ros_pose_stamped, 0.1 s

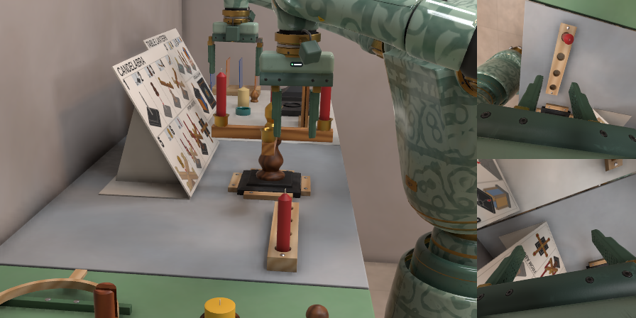R 517 -339 202, 0 0 -100, -94 34 0, 110. L 509 294 202, -1 -1 -100, 97 -25 -1, 44. Base. Camera 732 1191 432, -14 -95 -29, -99 14 1
right_pose: {position: {x: 0.5170, y: -0.3394, z: 0.2018}, orientation: {x: -0.574, y: 0.819, z: 0.000, w: 0.002}}
right_gripper: {position: 0.1097}
left_pose: {position: {x: 0.5085, y: 0.2940, z: 0.2022}, orientation: {x: -0.790, y: -0.613, z: 0.008, w: 0.002}}
left_gripper: {position: 0.0438}
base: {forward: 0.0000, left: 0.0000, turn_left: 0.000}

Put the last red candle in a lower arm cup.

right_pose: {position: {x: 0.5171, y: -0.3395, z: 0.2016}, orientation: {x: -0.574, y: 0.819, z: 0.000, w: 0.002}}
left_pose: {position: {x: 0.5286, y: 0.3336, z: 0.1704}, orientation: {x: -0.790, y: -0.613, z: 0.004, w: 0.003}}
base: {forward: -0.0001, left: 0.0000, turn_left: 0.000}
